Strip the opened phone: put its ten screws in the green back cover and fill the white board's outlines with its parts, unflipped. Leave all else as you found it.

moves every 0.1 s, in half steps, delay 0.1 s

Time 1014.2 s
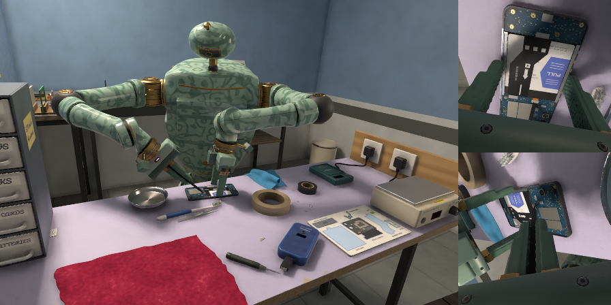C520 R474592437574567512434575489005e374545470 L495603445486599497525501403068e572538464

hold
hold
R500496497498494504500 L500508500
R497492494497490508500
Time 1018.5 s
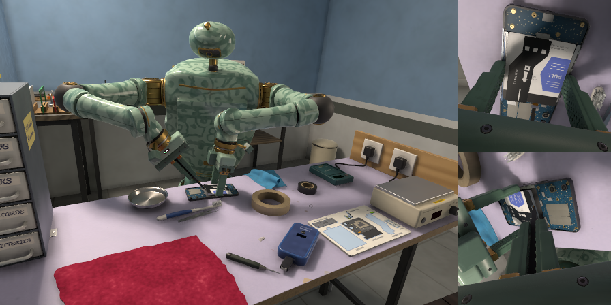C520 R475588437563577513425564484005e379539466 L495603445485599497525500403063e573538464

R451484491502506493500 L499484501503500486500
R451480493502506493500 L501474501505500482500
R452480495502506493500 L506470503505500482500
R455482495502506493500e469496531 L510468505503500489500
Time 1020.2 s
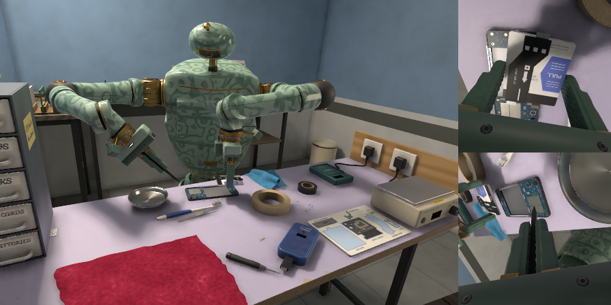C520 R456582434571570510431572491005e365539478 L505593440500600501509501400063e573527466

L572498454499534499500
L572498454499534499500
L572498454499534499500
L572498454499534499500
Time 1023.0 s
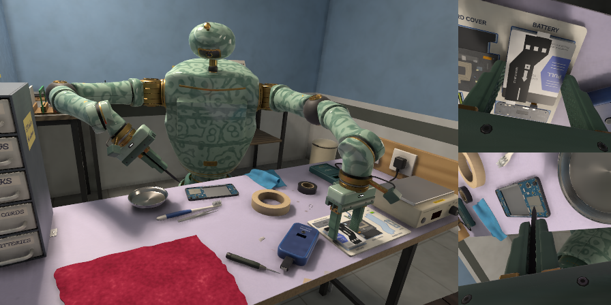C520 R456582434571570510431572491005e365539478 L574603392501600501410501456063e572539464

hold
hold
L499500501
L499502501
L501504501
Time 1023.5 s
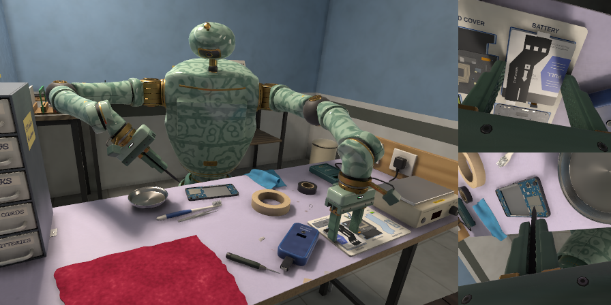C520 R456582434571570510431572491005e365539478 L574603392501600501410501456063e572539464

L501498501
hold
hold
hold
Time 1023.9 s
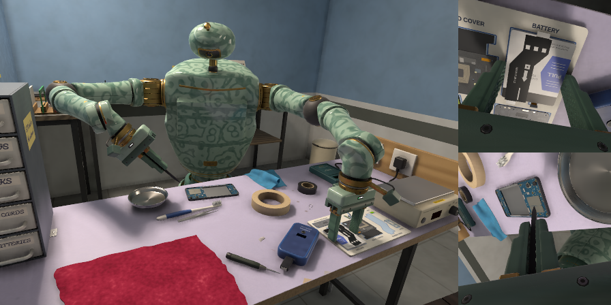C520 R456582434571570510431572491005e365539478 L574603392501600501410501456063e572539464

hold
hold
L499498501500500500504
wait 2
L500498500
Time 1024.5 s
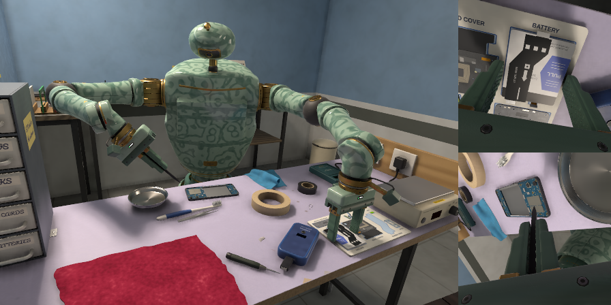C520 R456582434571570510431572491005e365539478 L574603392501600501410501456067e572539464

hold
hold
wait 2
L497470506
L497442508
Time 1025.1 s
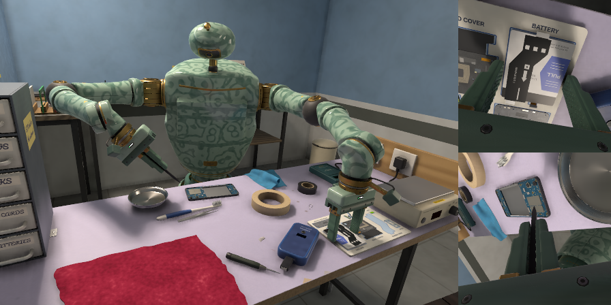C520 R456582434571570510431572491005e365539478 L574603392501600501410501456067e571539464

L497438511
L495452510
L497472506
hold
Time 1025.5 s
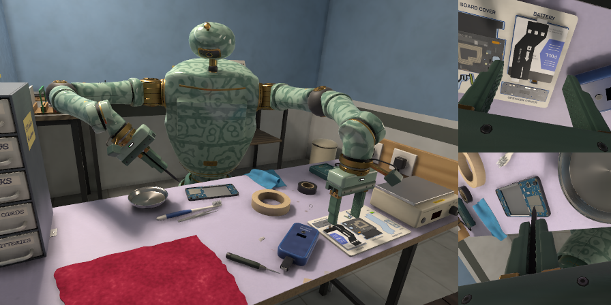C520 R456582434571570510431572491005e365539478 L573592394501600500410501456067e575532466

hold
hold
L501500501499518501533
L501500499499538501500
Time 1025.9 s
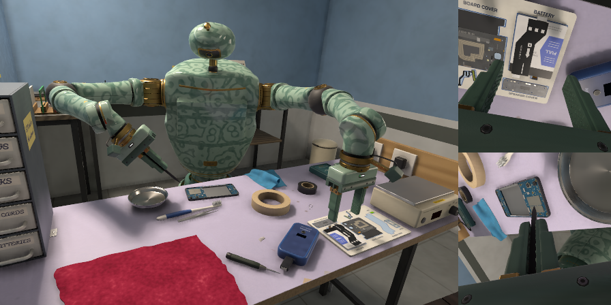C520 R456582434571570510431572491005e365539478 L573591394501600501410501457067e575531466

L501502499500552500500
L500504497500562500500
L503504497499568499500
L503502497499568499500
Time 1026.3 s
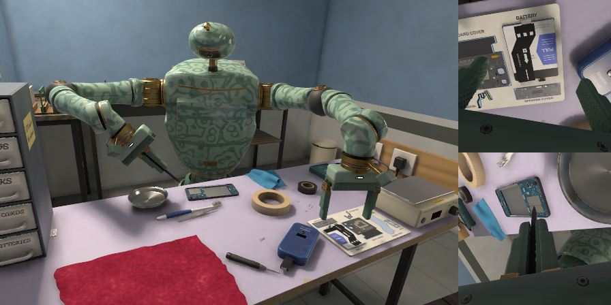C520 R456582434571570510431572491005e365539478 L573592393500600500400500498100e575532466

L501502499500568500500
L500502497500568500500
L503502497500568500500
L503502497500568500500
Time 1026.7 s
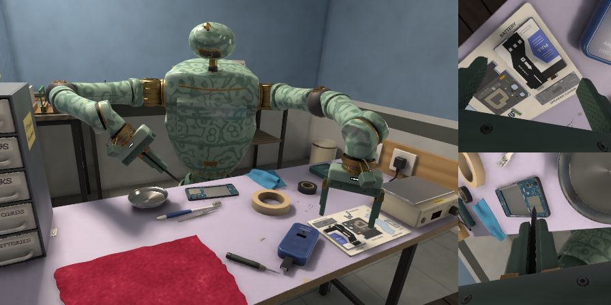C520 R456582434571570510431572491005e365539478 L574593392500600499412500548100e574532465

L501504499499566499500
L501504499499560499500
L501500499500548500500
L500500500501534499500
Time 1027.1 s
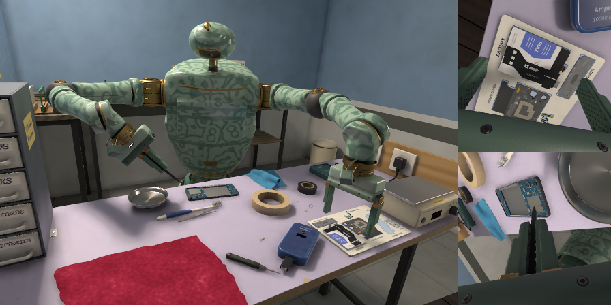C520 R456582434571570510431572491005e365539478 L574594392500600499444500583100e573534465

L500500500501516499500
L500498500500504500500
hold
hold
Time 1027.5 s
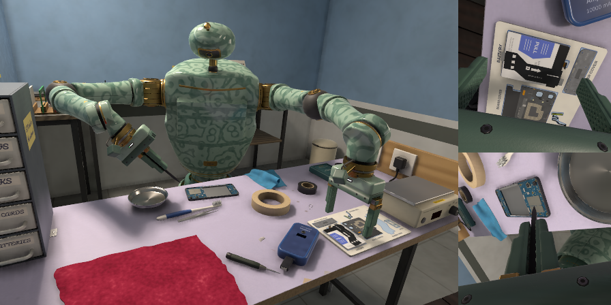C520 R456582434571570510431572491005e365539478 L574594391500600500454500589100e571534464

L508518506
L514536509
L511540509
L505532506
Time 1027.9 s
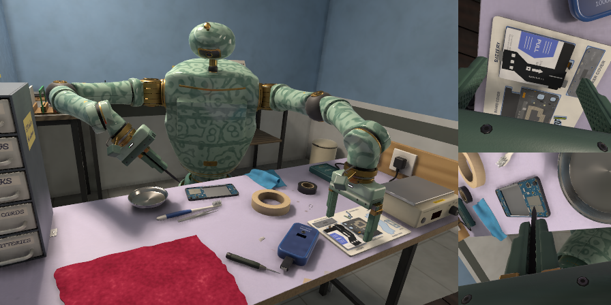C520 R456582434571570510431572491005e365539478 L576599392500600500453500589100e574536465

L501516501
hold
L500498503
hold
